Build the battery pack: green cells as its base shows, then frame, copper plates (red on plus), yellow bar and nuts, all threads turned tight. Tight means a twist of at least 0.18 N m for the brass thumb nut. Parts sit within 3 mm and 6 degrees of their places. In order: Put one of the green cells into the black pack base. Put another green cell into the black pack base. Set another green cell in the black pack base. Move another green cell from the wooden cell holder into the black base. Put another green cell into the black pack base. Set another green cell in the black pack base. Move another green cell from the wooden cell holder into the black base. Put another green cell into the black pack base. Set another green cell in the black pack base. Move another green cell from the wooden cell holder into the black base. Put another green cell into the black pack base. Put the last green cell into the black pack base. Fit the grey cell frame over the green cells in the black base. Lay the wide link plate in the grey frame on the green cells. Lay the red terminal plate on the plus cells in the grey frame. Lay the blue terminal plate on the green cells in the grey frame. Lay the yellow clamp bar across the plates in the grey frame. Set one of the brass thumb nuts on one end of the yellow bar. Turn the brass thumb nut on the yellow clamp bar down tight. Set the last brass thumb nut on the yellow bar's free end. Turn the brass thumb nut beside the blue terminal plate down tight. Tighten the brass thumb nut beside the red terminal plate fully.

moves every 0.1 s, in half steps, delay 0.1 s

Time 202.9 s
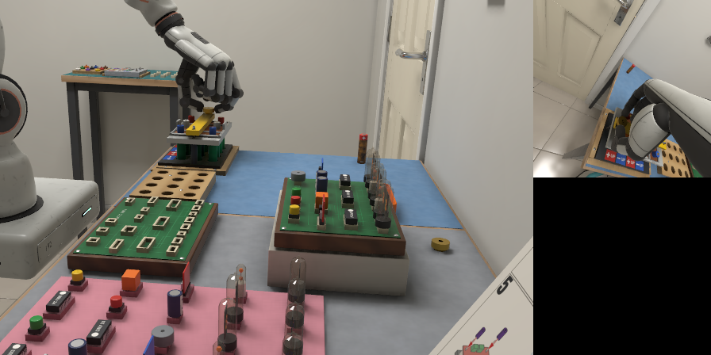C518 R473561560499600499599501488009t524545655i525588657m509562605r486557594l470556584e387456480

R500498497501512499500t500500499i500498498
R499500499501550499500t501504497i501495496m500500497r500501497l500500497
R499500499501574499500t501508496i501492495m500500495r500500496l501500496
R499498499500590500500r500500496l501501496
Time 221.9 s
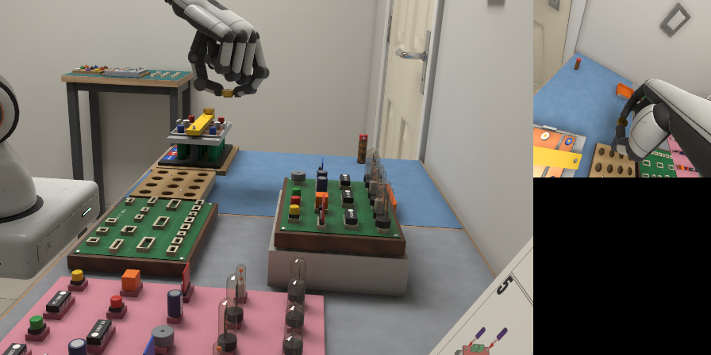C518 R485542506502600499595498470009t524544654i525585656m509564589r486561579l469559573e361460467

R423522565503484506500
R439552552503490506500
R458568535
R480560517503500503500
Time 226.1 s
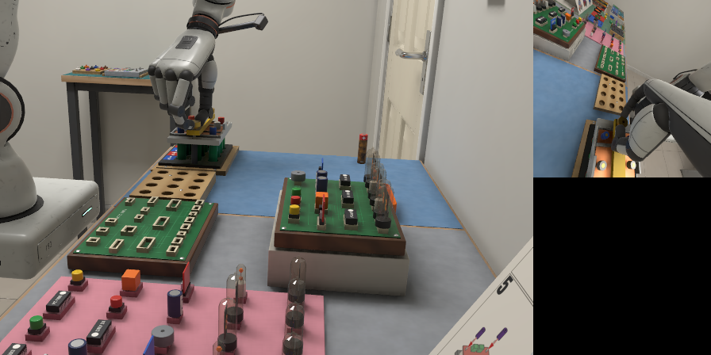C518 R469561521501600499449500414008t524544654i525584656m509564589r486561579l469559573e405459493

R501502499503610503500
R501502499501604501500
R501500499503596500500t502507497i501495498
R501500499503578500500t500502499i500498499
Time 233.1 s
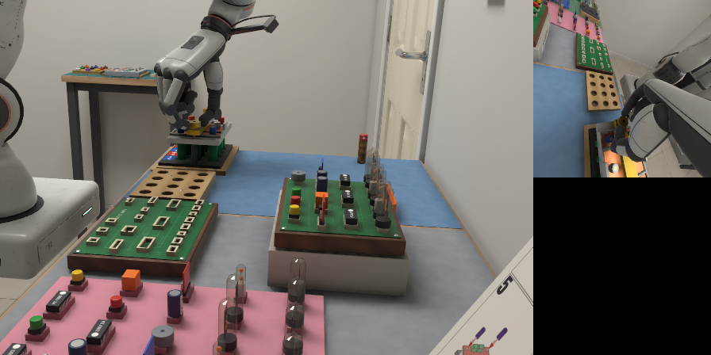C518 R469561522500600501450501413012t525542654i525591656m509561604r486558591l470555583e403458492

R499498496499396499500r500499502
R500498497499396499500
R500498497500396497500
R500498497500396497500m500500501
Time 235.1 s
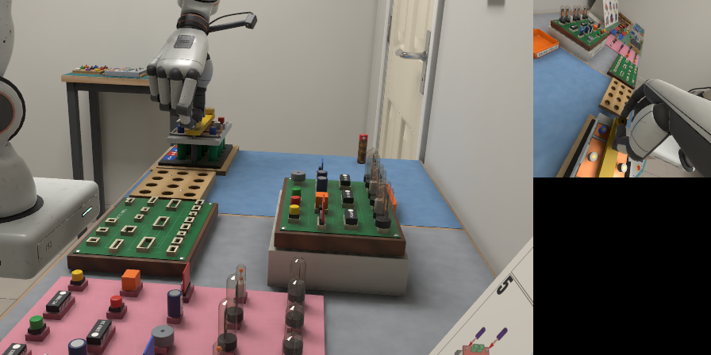C518 R468560522501600500472500404006t524546654i525586656m509561594r486558584l470559576e400458491

R501500499501606501500
R503500497501604501500m500502498r499502498
R503500497501602501500
R501500496503598500500
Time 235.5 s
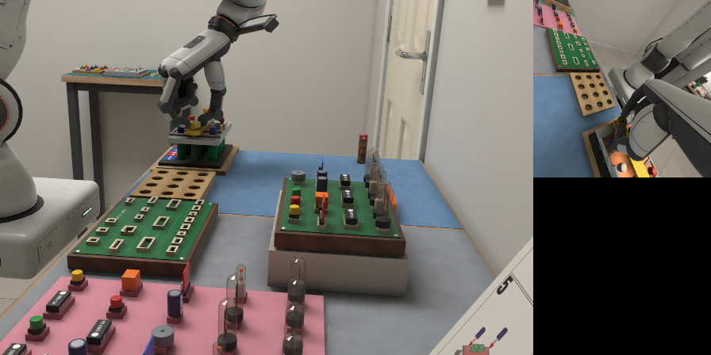C518 R469561522501600499412500452007t524546654i525586656m509563590r486559581l469560573e412461494

R501500496504584499500t501504499i500496499
R501500496504564499500t501500500i500499500m500499501r500499500
R500500494504540501500t500499500i500501500
R499500496503518500500t501498500i500502500
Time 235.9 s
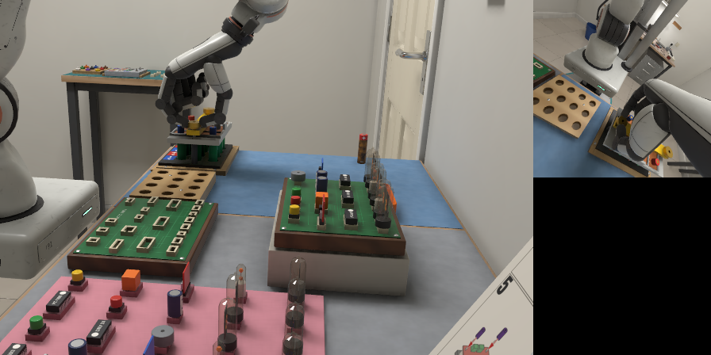C518 R469561522500600498401500513008t523545654i525586657m509563590r486560580l469560573e413460489

R500500497t501498500i500502500
Ri500502500
Rt500499500
R499498499501490499500i500501500m500500501r500500502l500499501
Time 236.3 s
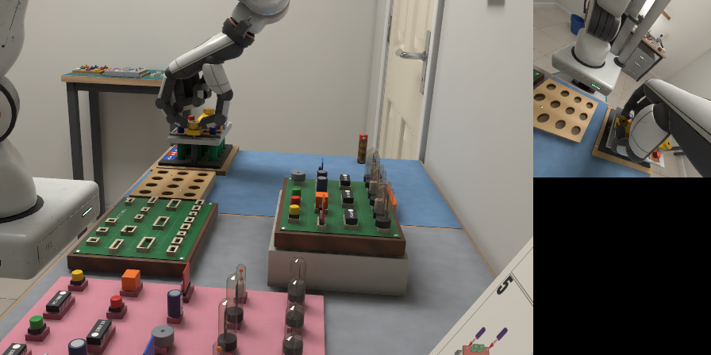C518 R469561522500600499402500520012t524543654i525589657m509563590r486559580l469560573e412460488

R499498499501470499500i500501500m500499507r500499503l501497504
R499498499500444500500m500500509r500499508l501496505
R499500499500420500500m500500509r500499506l501498507
R497500497499406501500t501500500m500500507
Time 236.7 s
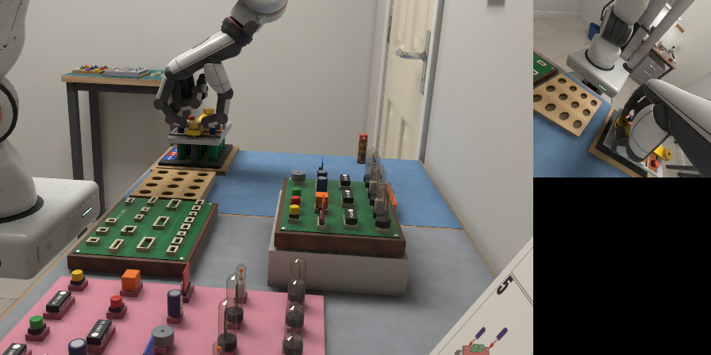C518 R469561522500600500400500498012t524542654i525590657m509562597r486558584l469556576e413460490

R497498497497398500500m500500505r500500503l501500502
R497498497497394500500r500500503l501500503
R497498497497392500500m499500502r500500503
R499498499499392499500r500500503l500500503
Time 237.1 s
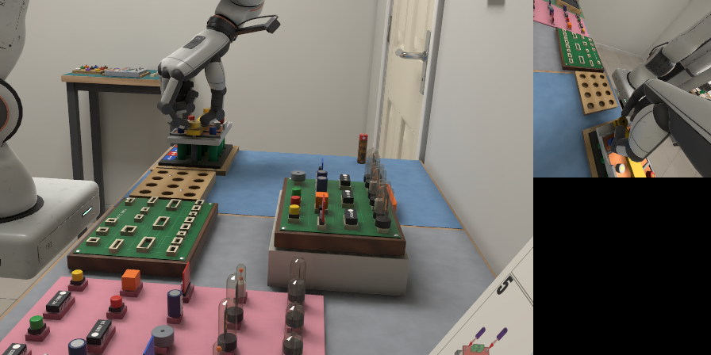C518 R469561522500600501428501431013t525542654i525590657m509562604r486557590l470556582e409460494

R499498499499392499500m500500501r500500503
R499498496499392499500
R499498496499392499500
R500498497500394497500
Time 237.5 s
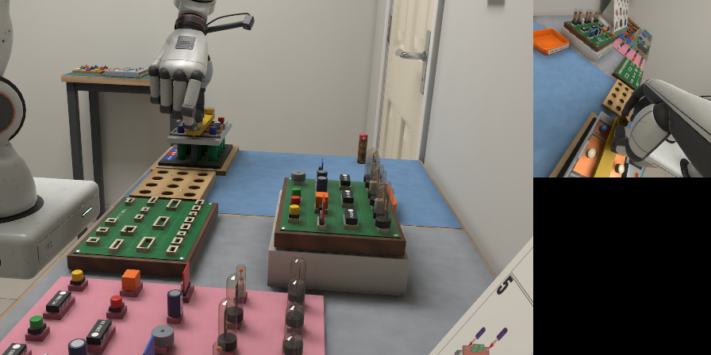C518 R469561521499600501502501400013t525542654i525590657m509562605r486557593l469556584e395456487

R500498497500392497500
R500496497500394497500
R500496497501400499500
R500498497501414499500t500505500i500495500
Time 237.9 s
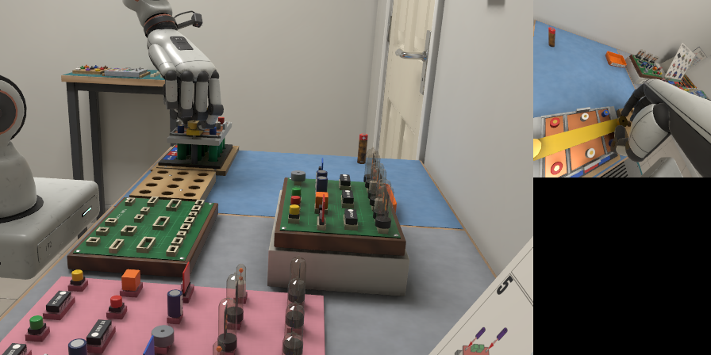C518 R469561521499600499574500432013t525542654i525590657m509562605r486557594l469556585e378456469

R500498497501432496500
Rt499500500i500495500
R499498499503514497500t499500499i500498498
R499498499503552500500t500504498i501495497m500500497r500500497l501500497
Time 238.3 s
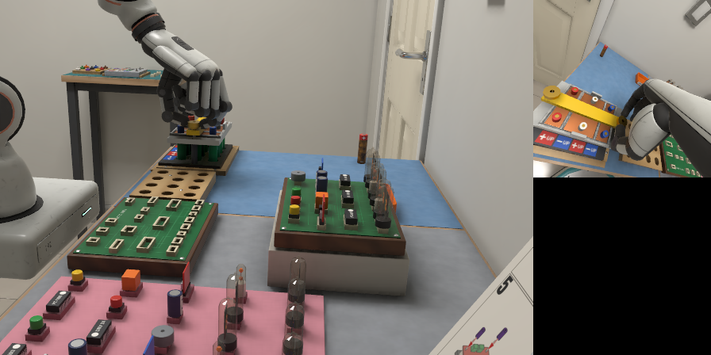C518 R469561521500600499597500474009t525545655i525588657m509562605r486557594l469556585e365460459

R499500501500580500500t501508497i501492496m500499495r500500496l501501496
R499500501500596500500r500500496
R499500501500604500500t501508497i502491496m500500495r500500496l501501496
R500500500499606501500m500500495r500500496
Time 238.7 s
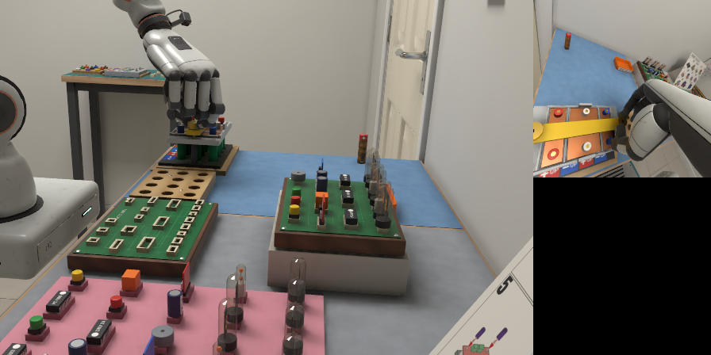C518 R469561521501600501563500422007t524546654i525586656m509561601r486557589l470557581e382456474

R501500501499608504500t501508497m500500496r500501496l501501497
R501500501500610503500m500500496r500501496l500501497
R501500501500610503500m500500496r500501496l500501497
R501500499500610503500
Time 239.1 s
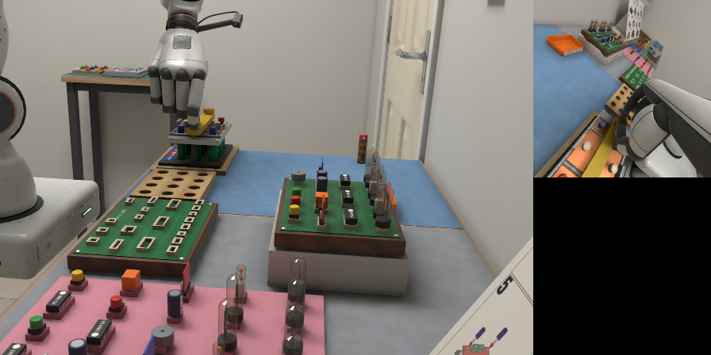C518 R468561522501600500486500401007t524546654i526586656m509561595r486558584l470558576e400457491

R501500499500606503500m500501496r499501497l500501497
R501500499501608501500
R503500497501608501500t502509497m500502498r499502498l500501498
R503500497501606501500
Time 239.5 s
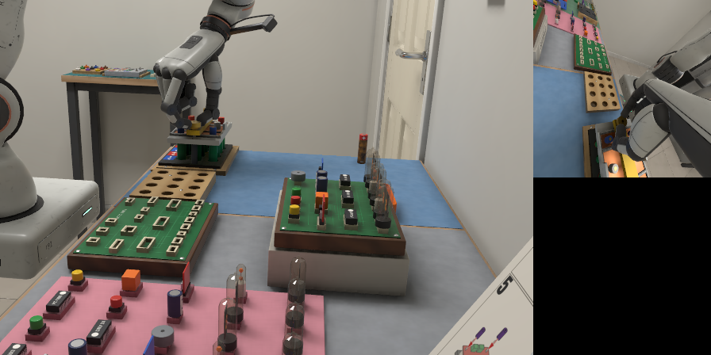C518 R469561522501600499419500441007t524545654i526586656m509562590r486559581l469559573e411461494

R503498497503602500500
R501498496503588500500t501504499i500496499
R501498496503568500500t500499500i500499500m500499500r500499500
R501498496503544500500i500501500
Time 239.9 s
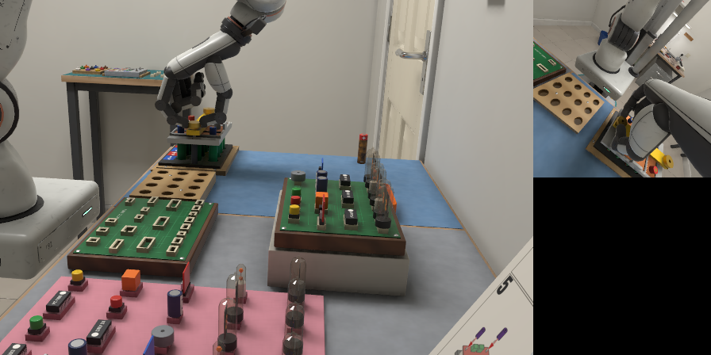C518 R469561522500600498400500501008t524545654i525586656m509563590r486560580l469560573e413461490

R500500494504520499500t500498500i500501500
Ri500502499
R500498497t500499500
hold
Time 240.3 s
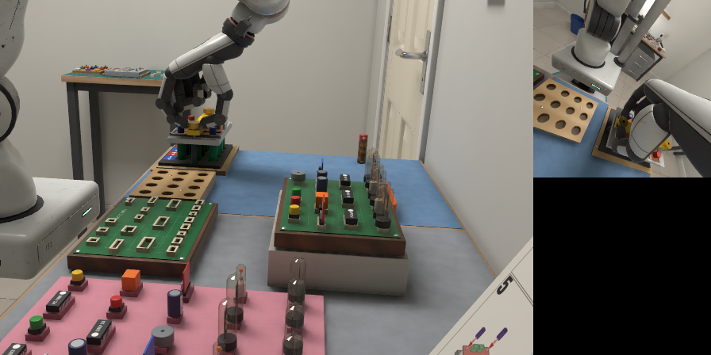C518 R469561522500600500402500521011t523543654i525589656m509563590r486559580l469560572e412460488

R499498499500490500500
R499500499500470500500
R499500499500446500500t501500500i500501500m500500502r501500502l500499502
R499498499500422500500m500499508r501500505l500498505
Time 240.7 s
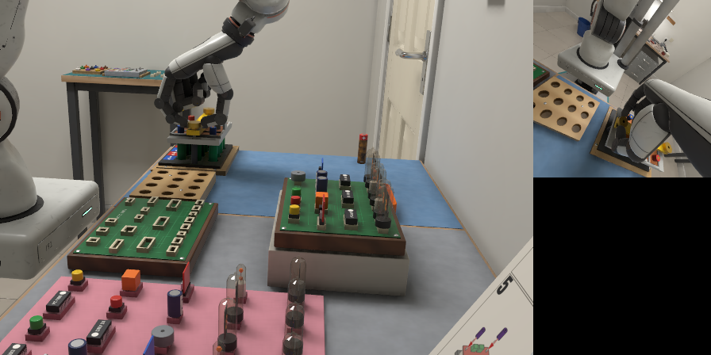C518 R469561522500600500401500511012t523543654i525589656m509563590r486559580l469560572e413460489

R496498499500406500500m500498510r500499505l500498504
R496500499497398500500i499501500m500500509r499498509l501498507
R497500497497396500500m500501507r499499507l501500504
R497498497497394500500r500500506l500501504
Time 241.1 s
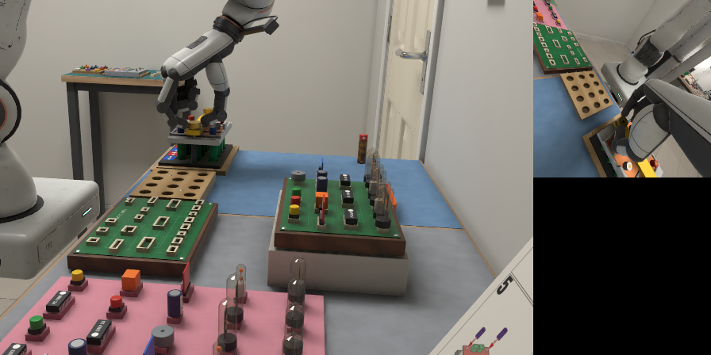C518 R469561522500600501421501439012t524542654i525590656m509561601r486557589l469556580e409460494

R499498496499394499500l500500502
R500498497499394499500
R500498497497394497500l501499501
R499498499499396499500l501499501
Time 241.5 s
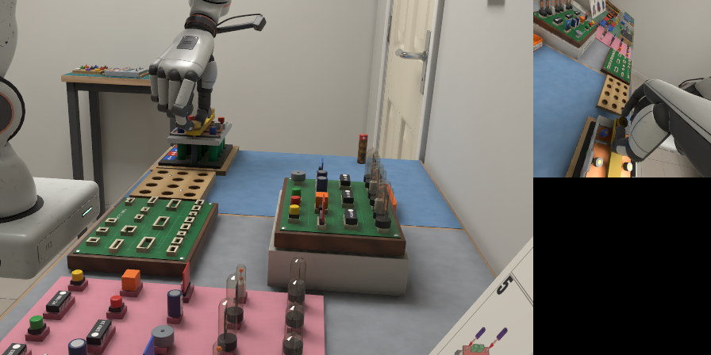C518 R469561521499600501478501402013t524542654i524591656m509562604r486557593l469557582e400457491

R497496497500394497500
R499496496500394497500m499500501r500500501l501499501
R500498497500398497500
R500498497501404499500l500500501
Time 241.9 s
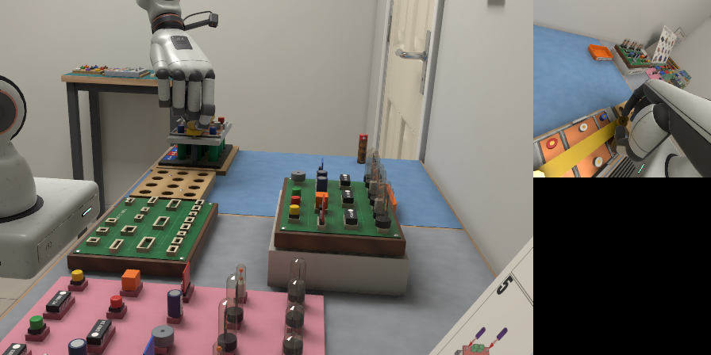C518 R469561521499600500555500417013t524542654i524591656m509562604r486557593l470556584e383456475

R500498497501416499500t500505500i500495500m500500501
R500498497503436497500
Rt500499500
R499498499501512499500t500500499i500499499
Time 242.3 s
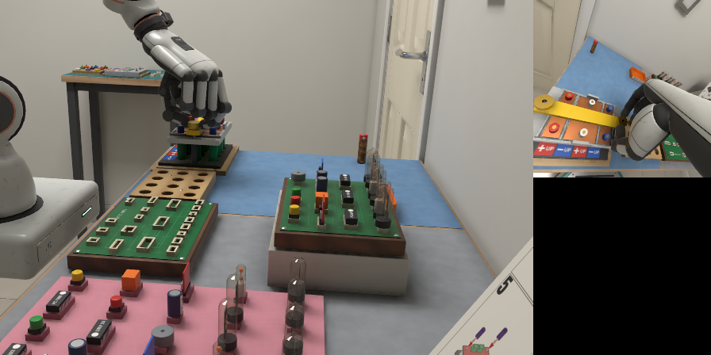C518 R469561521499600499594501465009t524545654i525589657m509561605r486557594l470556585e368459461

R500498500501550499500t500503498i501495497m500500497r500500497l501500498
R500500500501578499500t501508497i502492496m500500495r500500496l501501496
R500500500500594500500t501508498i501492497r500500496
R499500501499602501500t501508498i501493498m500500495r500500496l501501496
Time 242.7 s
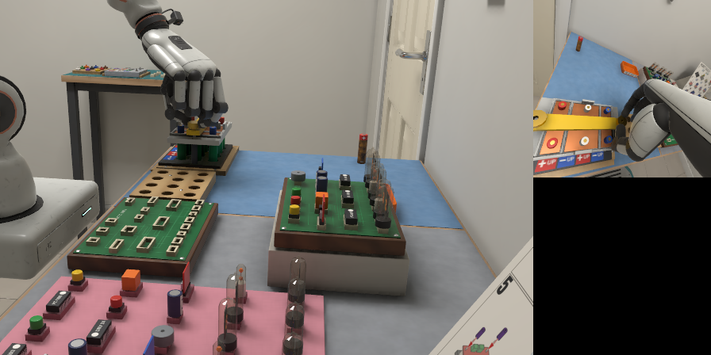C518 R469560521500600501579500438007t524546653i525586655m509561602r486557591l470556582e375457466

R499502501500606503500m500500496r500500496l501501497
R501502501500606503500t502509497i501493497m500500496r500500496l500501497
R503502500500606503500m500500496r500501496l500500497
R503502500500606503500m500500496r499501496l500501497
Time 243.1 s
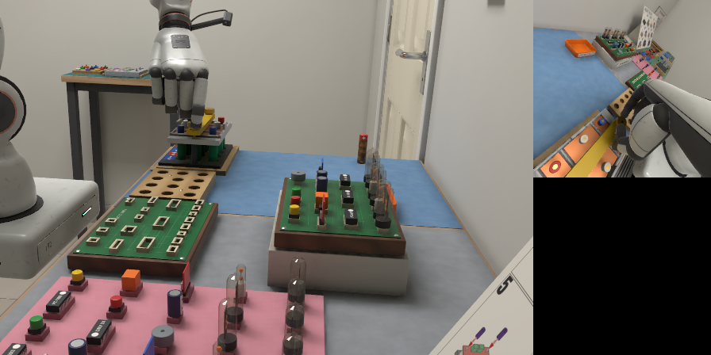C518 R469560521501600501513501401006t524546654i525586656m509562597r486557587l470557578e392456484

R501502499500606503500m500500496r499501496l500501497
R501502499500606503500m500501496r499501496l500501497
R501502499501606501500
R503502497501606501500m500502498r500502498l500501498
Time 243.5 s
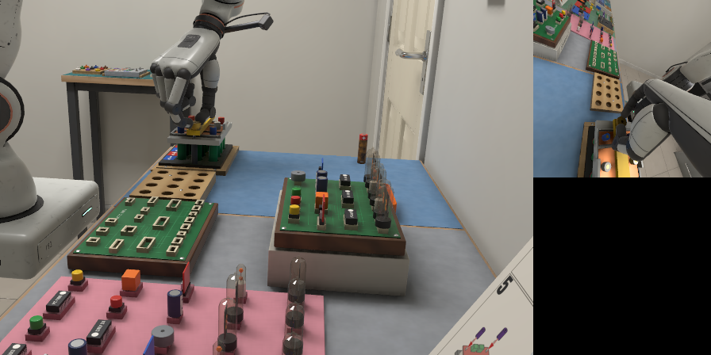C518 R469560522501600499431500427006t524546654i525586656m509562591r486559581l469559573e409460494

R503502497501606501500
R501502496503602500500
R503502494503586500500t501504499i500496499
R501502496503564500500t501500500i500499500m500499500r500499500l500500501
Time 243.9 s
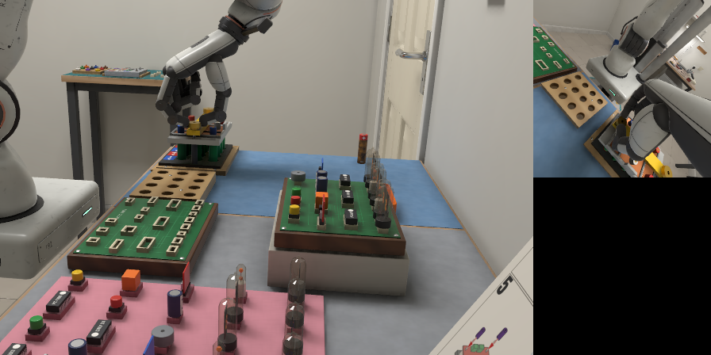C518 R469560522500600499401500487007t523546654i525586656m509564589r486560580l469560572e413461491

R501502496503542500500t500499500i500501500
Rt501498500i500502500
R500500497503506500500t501498500i500502500
hold
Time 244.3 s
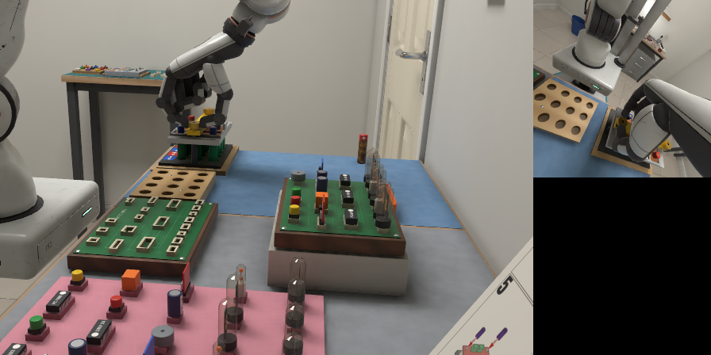C518 R469561522499600499402500520009t523545654i525588656m509563589r486559580l468560573e412460488

R499500499501500499500
hold
R499498499
R499498499500488500500
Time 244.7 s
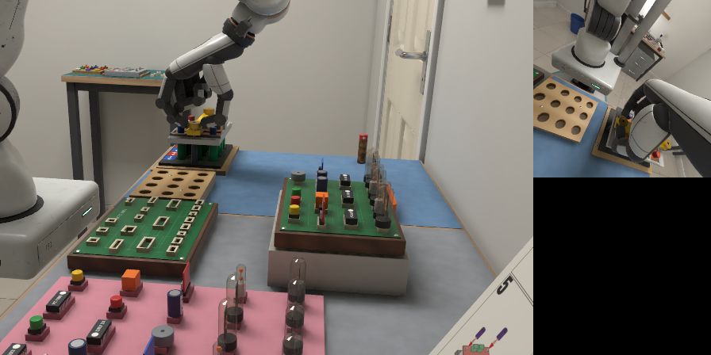C518 R470561522500600500402500521011t524543654i525589656m509563589r486559580l468560573e412460488

R497498497500470500500
R497500497500446500500
R499500499500422500500i500501500m500499507r500499506l500499502
R499498499499404499500m500499508r500499505l502496505
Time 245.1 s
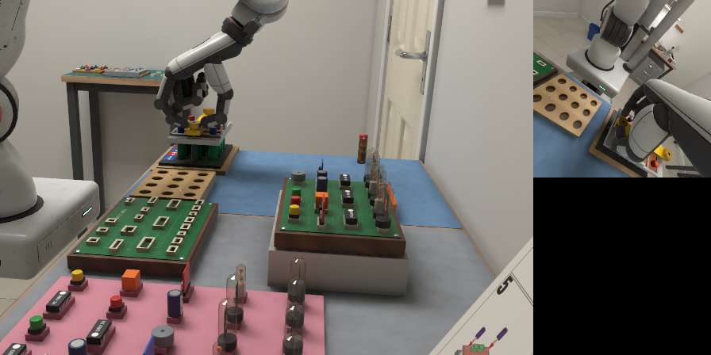C518 R469561522500600501400500491011t524543654i525589656m509563589r486559580l468560573e413461491

R497498497497394500500m500499508
R497498497497394500500m500500504r500500503l501498503
R497500497497394500500m500500504r500498504l500500502
R497498497497392497500m500500505r500498504l500500502
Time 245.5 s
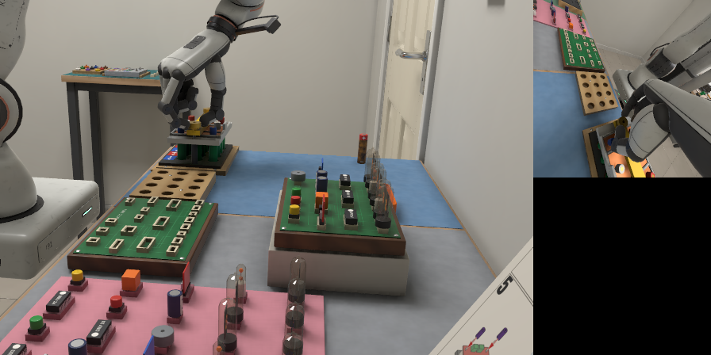C518 R469561522500600501436501423011t524543654i525590656m509562599r486558587l469556578e406459493

R497498497497392497500i499501500r500500503l501500502
R497498497499390499500r500500503l501500502
R500498497499392499500r500501502l501500502
R500496497499392499500r500500502l500500503
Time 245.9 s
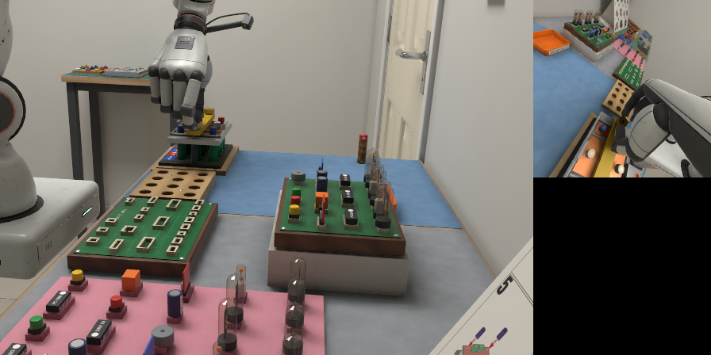C518 R469561521499600501503501400012t524543654i525591656m509561603r486557590l470556580e395456487

R500498497500392497500
R499498496501394499500
R499498496501398499500m500500501
R500498497501412499500t500505500i500495500m500501502r500500501l501500501
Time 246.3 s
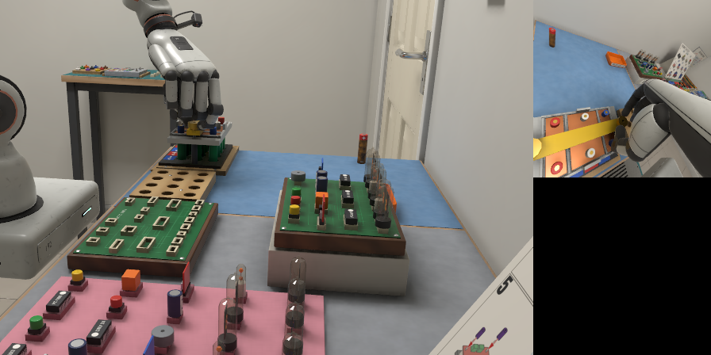C518 R469561521499600500574501433012t524543654i525591656m509561603r486557592l469556583e378457469

R500498497501432496500
R500496500t500500501
R499498499503514497500t500500499i500499499
R500500500503552500500t501503498i501495497m500500497r499501497l500500498
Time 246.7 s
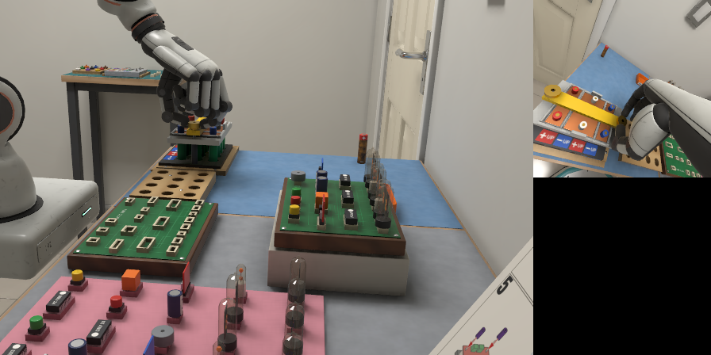C518 R469561521500600499597500474009t524545655i525588657m509562605r486557593l470556584e366460459

R500500500501580501500t501507497i501492496m500500495r500500496l500500496
R500498500500596500500t501507497r500500496l501501496
R499498501499604501500t501508498i501492497m500500495r500500496l501501496
R499500501499608501500t501509497m500500496r500500496l501501497
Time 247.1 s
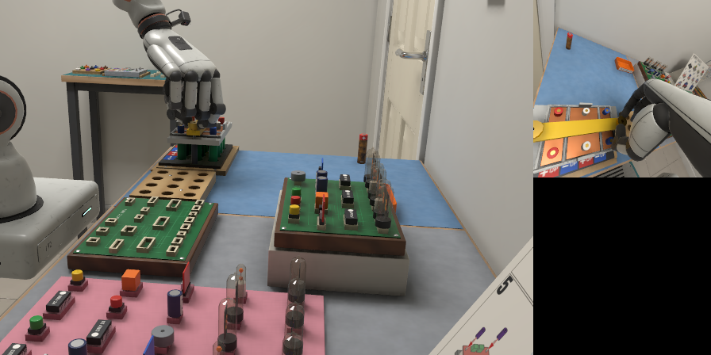C518 R469560521501600501564500423007t524546654i525586656m509562600r486557589l470556580e382456474

R500500500499610501500m500500496r500501496l500501497
R500500500500610503500i501492497m500500496r500501496l500501497
R503502500500610503500m500500496r499501496l500501497
R501502499500610503500m500500496r499501496l500501497
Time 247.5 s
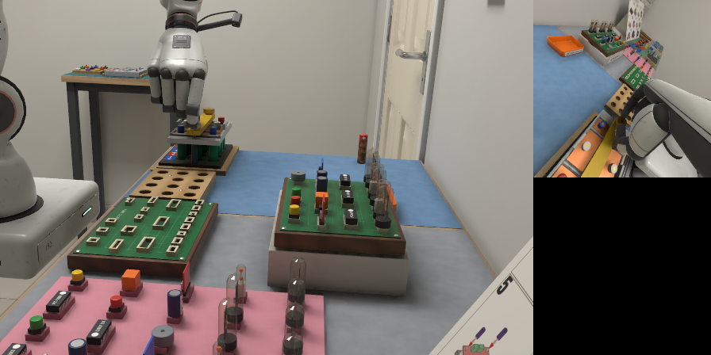C518 R469560522501600500488501401007t524546654i525586656m509562594r486558584l470558576e399457490

R501502499500608503500m500501496l500501497
R503500497501608501500r500502498
R503500497501610501500
R503502497501608501500
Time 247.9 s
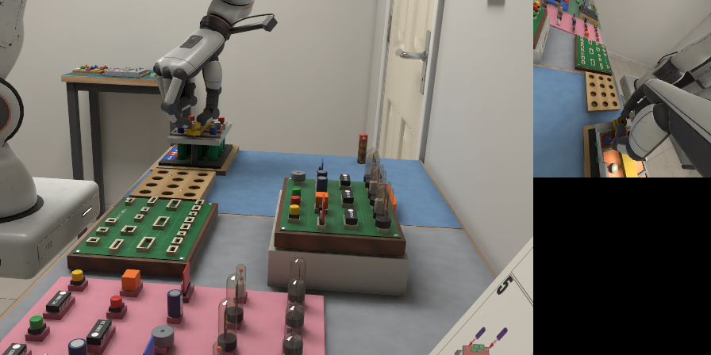C518 R469560522501600499419500441007t524546654i525586657m509563590r486559580l469559573e411461494

R501500496503602500500m500501499r499502499
R501500496503588500500t501504498i501496498r500501499
R501500496504568501500t500500501i500499500m500499500r500499500
R501500496504544499500t500499500i500501500m500499501
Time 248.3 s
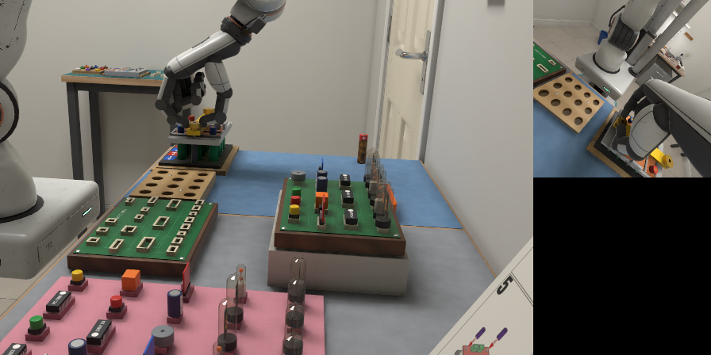C518 R469560522500600498400500501008t523546654i525586657m509564589r486560580l469559572e413461490

R500500494504520499500t501498500i500501500
Rt501498500i500502500
Rt501498500
hold
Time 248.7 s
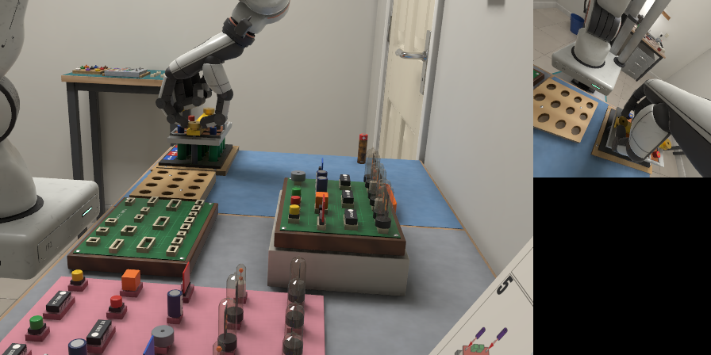C518 R470561522500600500402500521011t524544654i525589657m509563590r486559580l469559572e412460488

R499498499500488500500t499500500
R499498499500470500500t500501500
R497500500500446500500i500501499m500499506r500498504l500499502
R496500499499422499500t501500500m500499508r500498509l501497508
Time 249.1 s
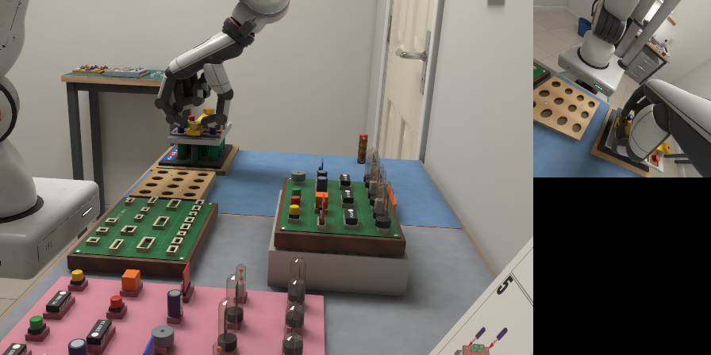C518 R469561522500600500401500510012t523543654i525589657m509563590r486559580l469559572e413460489

R496498499499408499500m500500509l500498505
R499498499497400500500m500500508r500500504l500499503
R499500499497396500500r500500503l500500502
R497500497497392500500r500500503
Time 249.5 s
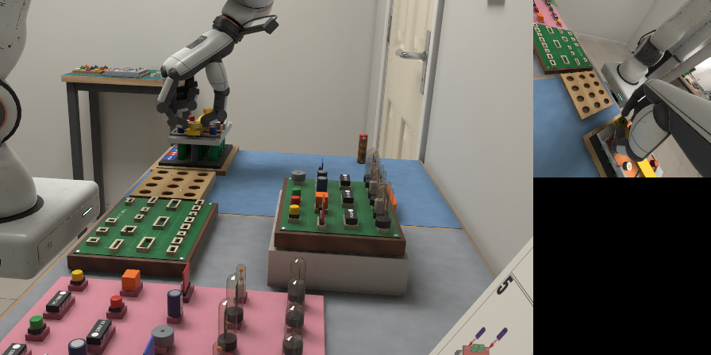C518 R469561522500600501421501439012t524543654i525590656m509562602r486557589l469556579e409460494

R497498497497394500500l501500502
R499496496499394499500m500500501r500500502l501500502
R499496496499396499500l501500502
R499498496499396499500l500500502
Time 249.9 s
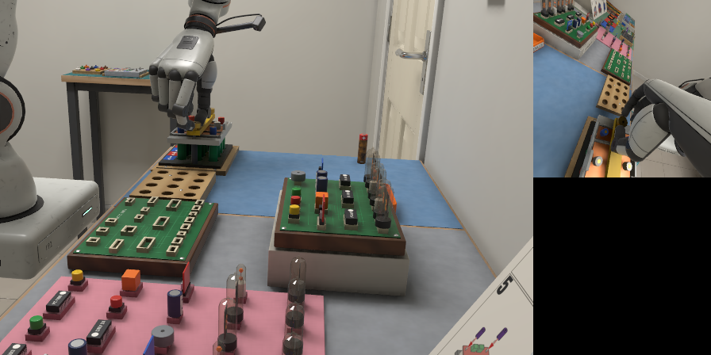C518 R469561521499600501489501401012t524543654i525591656m509562603r486557592l470556582e396457488

R499498499500394497500l500499502
R499498499500394497500
R500498497500396497500
R500498497501400499500
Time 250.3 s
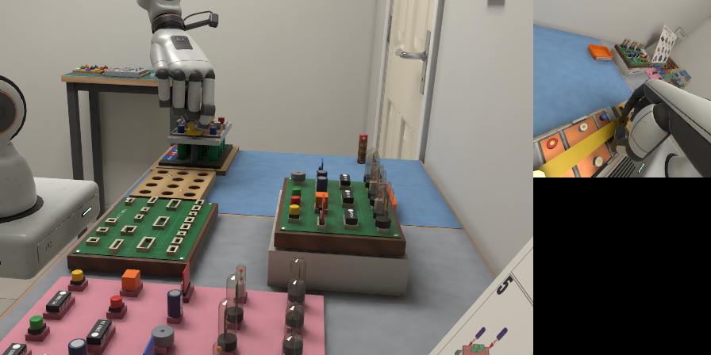C518 R469561521499600499563500422012t524543654i525591656m509562604r486557593l469555584e379456470

R500498497501414499500t500505500i500496500m499500502r500500501l501500501
R500498497503436497500
Rt500499500i500496500
R499498499503512497500t500500499i500498499
